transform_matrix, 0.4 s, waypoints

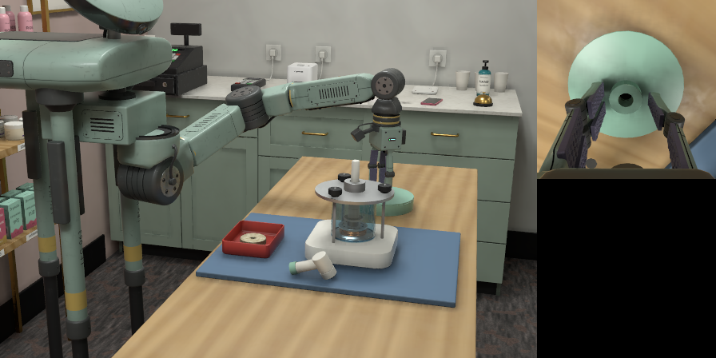R 701 308 59, -1 0 -100, 48 -88 -1, 54. Base. Camera 879 -1408 564, -25 93 -28, 96 26 0
matrix: 0.877 0.480 -0.005 0.701 0.480 -0.877 0.003 0.308 -0.003 -0.005 -1.000 0.059; gripper: 0.054
base: 0.000 0.000 0.000

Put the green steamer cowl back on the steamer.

matrix: 0.877 0.481 -0.004 0.701 0.481 -0.877 0.003 0.308 -0.003 -0.004 -1.000 0.050
